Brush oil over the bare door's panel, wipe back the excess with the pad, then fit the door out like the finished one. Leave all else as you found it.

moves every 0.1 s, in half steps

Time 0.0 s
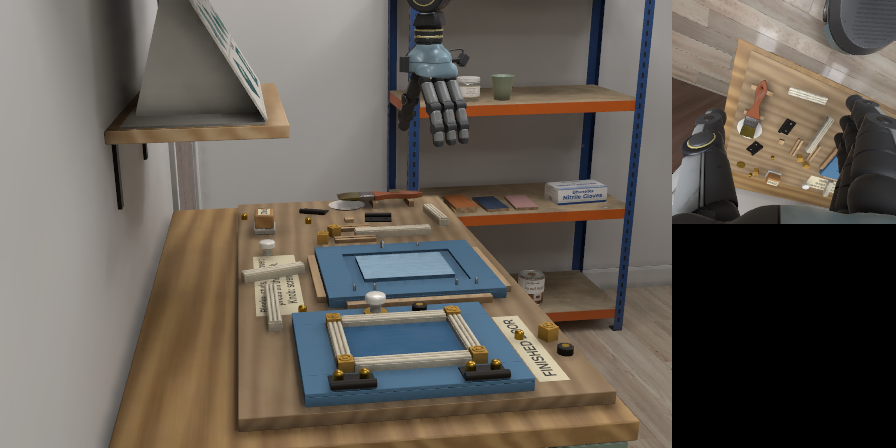C518 R551576666500600500543500410153t500408676i530590678m500590678r470590678e646457624

hold
B502500496
B506500485
B511500471
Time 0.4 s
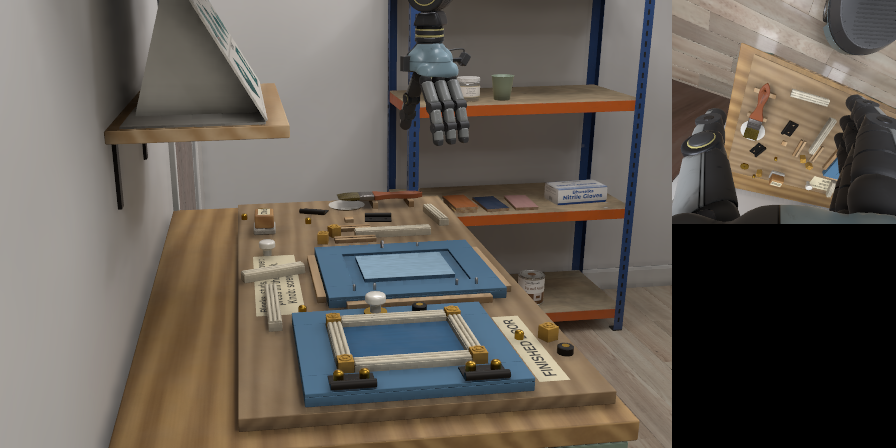C518 R552576670500600501541500409153t500408676i530590678m500590678r470590678e646457624

R501500503 B516499457
B520499446
R501500503 B524499439
B526498435
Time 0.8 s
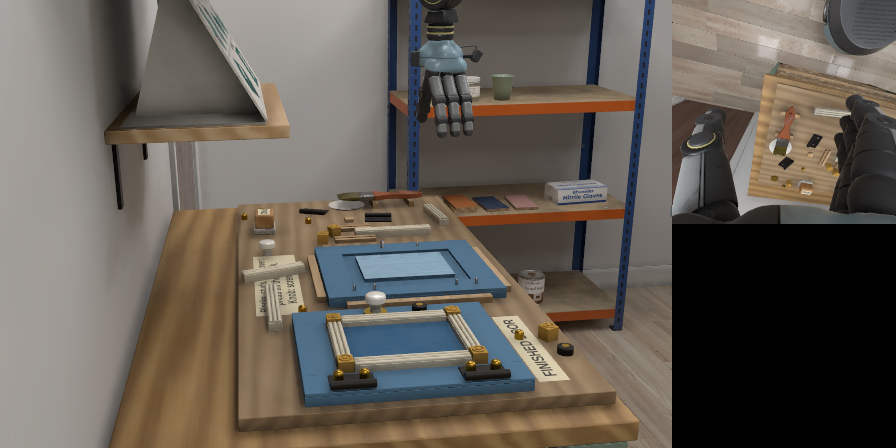C518 R561576692500600500525500403153t500408676i530590678m500590678r470590678e646457631

R500500500 B526498432
B525498436
R502500501 B523499442
B519499451
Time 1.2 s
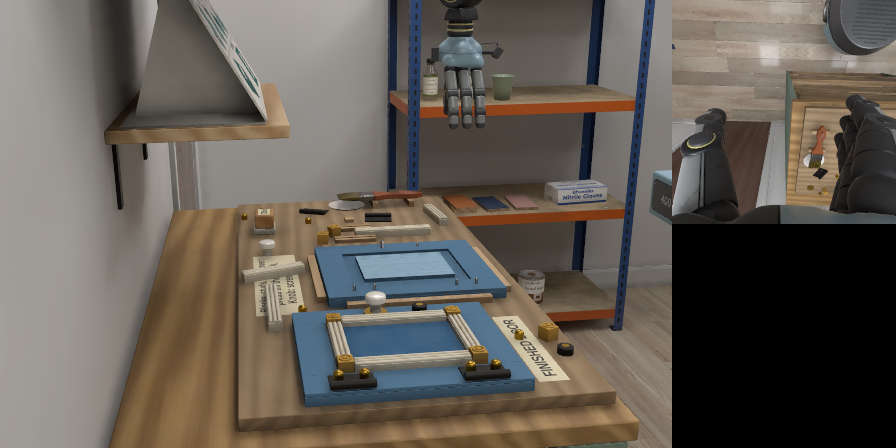C518 R576577714500600500506500400153t500408676i530590678m500590678r470590678e648457639

B515499461
R501498498 B510499474
B504500488
R495500496
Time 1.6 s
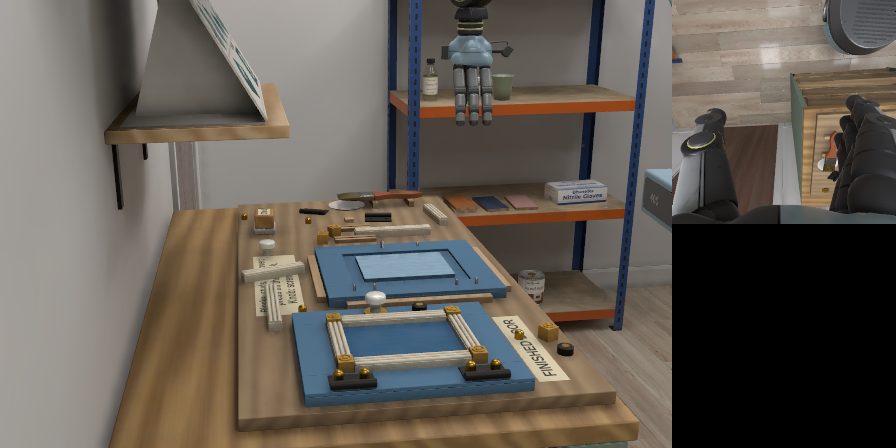C518 R582576721500600500500500400153t500408676i530590678m500590678r470590678e649457642

R499500497
hold
hold
hold
R495500496t500503500i500497500m500497500r500497500
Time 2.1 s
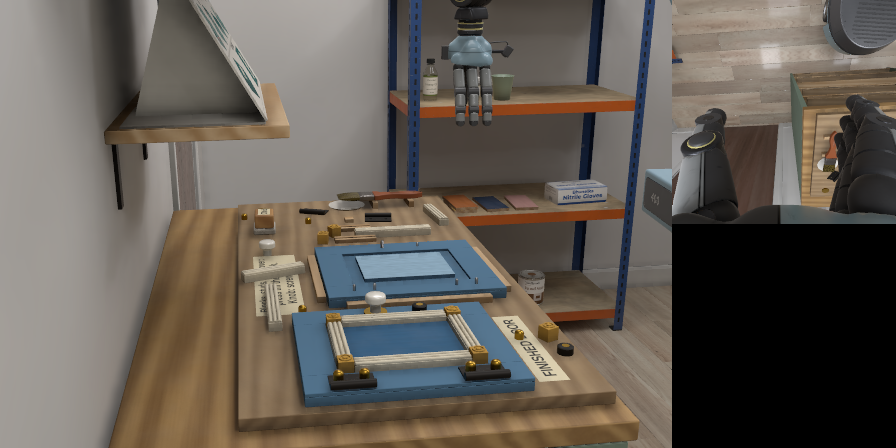C518 R582577721500600500500500400153t500408676i530590678m500590678r470590678e649457642

R489500490t500506500i500494500m500494500r500494500
R486502486t500509500i500491500m500491500r500491500
R483502483500498500500t500510500i500490500m500490500r500490500
R476504478t500510499i500490499m500490499r500490499
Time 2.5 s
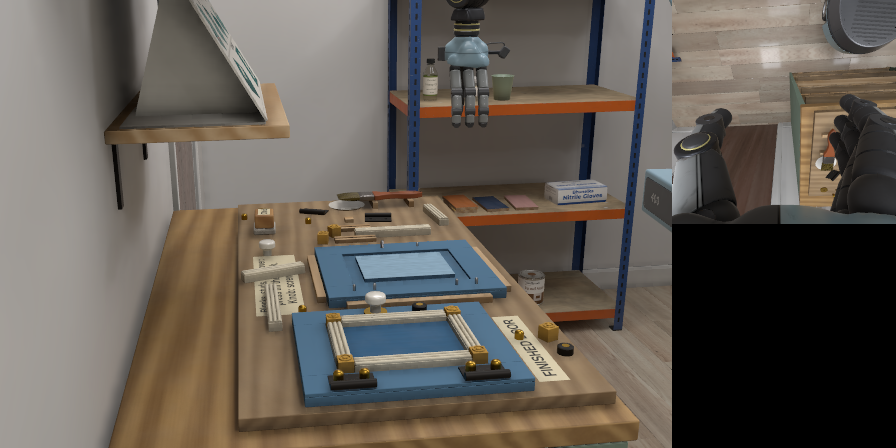C518 R579577718500600500500500400141t500417677i530580679m500580679r470580679e648457641

R470504472500498500500t500508499i500490499m500490499r500490499
R463506467t500507500i500490500m500489500r500489500
R462510465500498500500t500506500i500489500m500489500r500489500
R457514461500496500500t500507500i500489500m500489500r500489500
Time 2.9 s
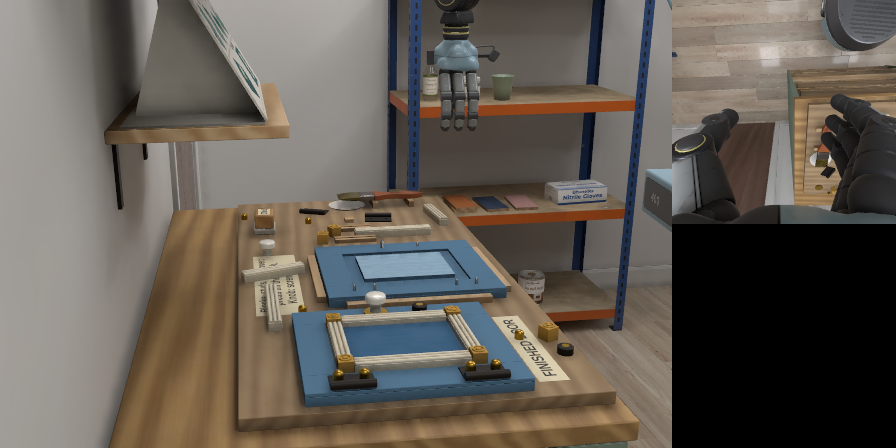C518 R571579712500600500501500400118t500426676i530568678m500567678r470567678e644456639

R454514457t500508500i500488500m500489500r500489500
R452516457500498500500t500508499i500489500m500489500r500489500
R454518457500496500500t500509499i500488500m500488500r500488500
R453522459t500509500i500488500m500488500r500488500
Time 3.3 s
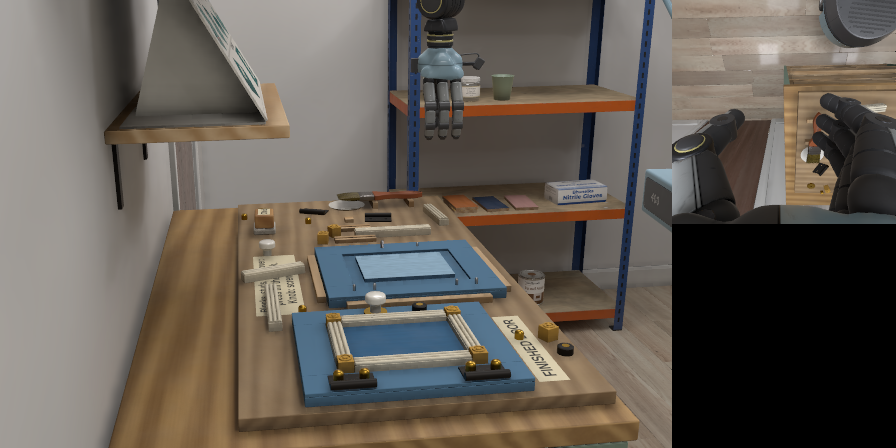C518 R561582703501600500504500400096t500435676i530554678m500554678r470554678e639457638

R455522460499498502500t500510500i500488500m500488500r500488500
R456524458499496502500t500510500i500489500m500489500r500489500
R458524459t500511500i500495500m500495500r500495500
R457526461500498500500t500510500i500496500m500496500r500496500
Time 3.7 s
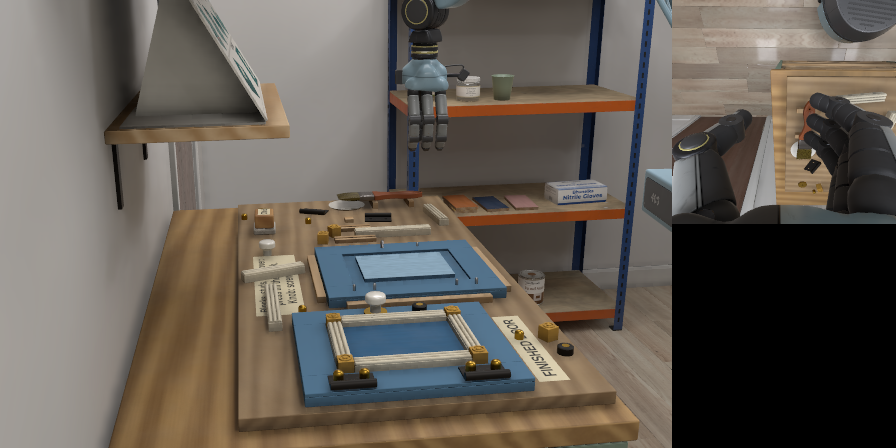C518 R551588694500600500506500400073t500445676i530541678m500541678r470541678e633459637

R457528461500496500500t500511500
R458530463t500506500i500499500m500499500r500499500
R460530464t500510499i500493499m500493499r500493499
R461530467500498500500t500501500i500499500m500499500r500499500
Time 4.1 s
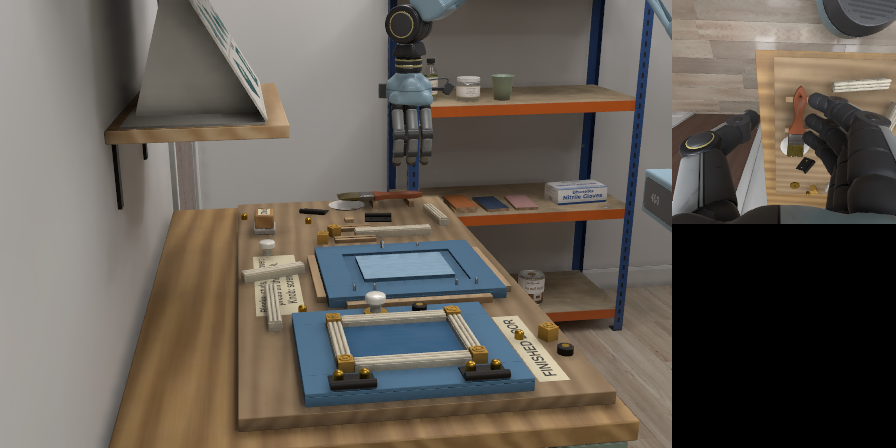C518 R542594686500600500508500400061t500455676i530539678m500539678r470539678e626462637

R467532469t500503500
R472532473499498502500t500502500
R478528479499498502500
R483524483
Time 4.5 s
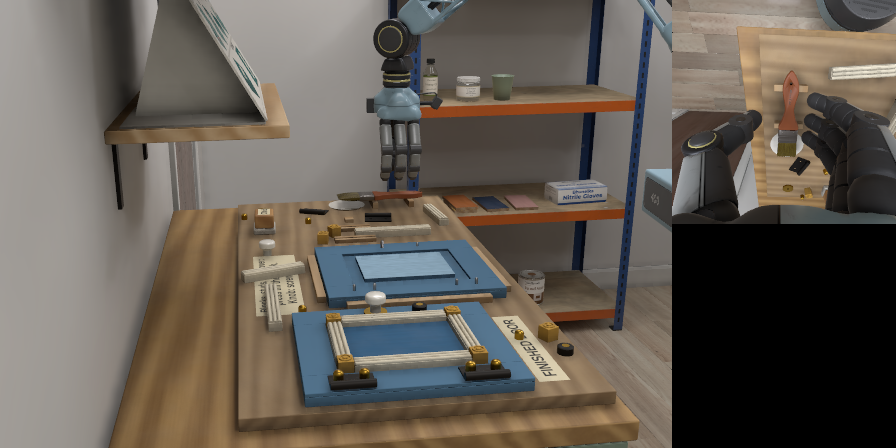C518 R535601680500600500510500400058t500458676i530538678m500538678r470538678e620465638

R486522486
R490520492
R495516496
R497512497500498500500
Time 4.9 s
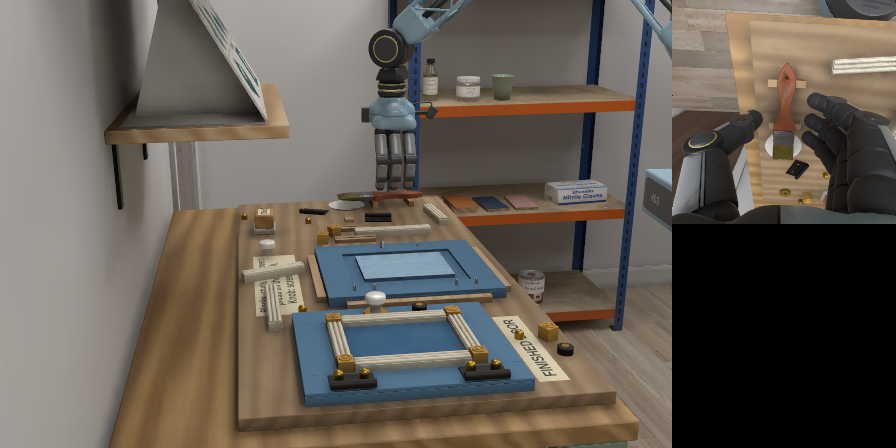C518 R533605678500600500510500400057t500458676i530539678m500539678r470539678e618467639

R499506497
R500504500
hold
hold
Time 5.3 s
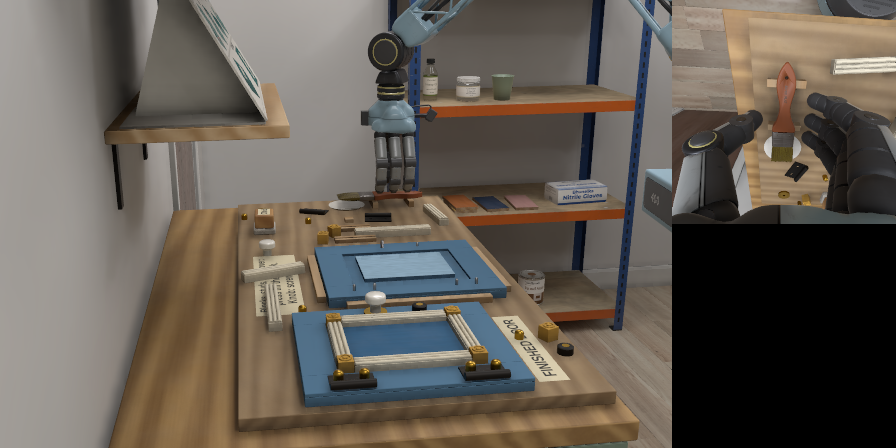C518 R533607678500600500511500401057t500458676i530539678m500539678r470539678e617468639

hold
R501504498t500501500i500498500m500498500r500498500
R501510498t500505500i500496500m500496500r500496500
R500516500i500496500m500496500r500496500
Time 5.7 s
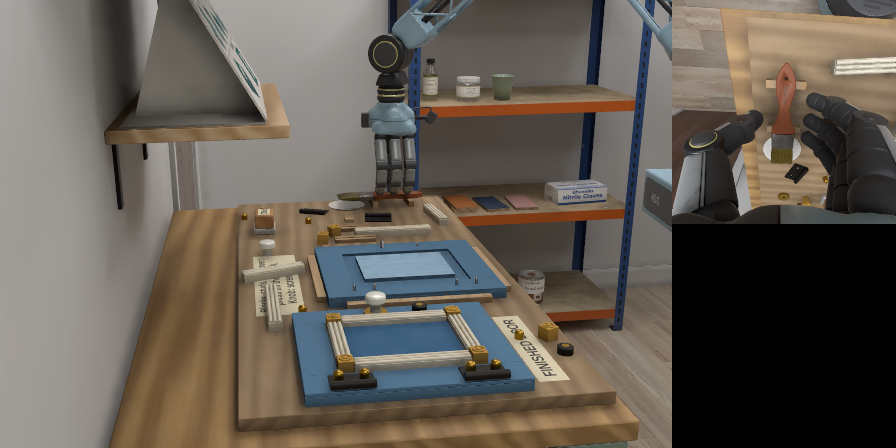C518 R533608678500600500511500401053t500460676i530536678m500536678r470536678e617468639

R500520500t500501500i500499500m500499500r500499500
R498520499t500507498i500496499m500496499r500496499
R498516499t500501500i500499500m500499500r500499500
R500512500t500505500i500498500m500498500r500498500
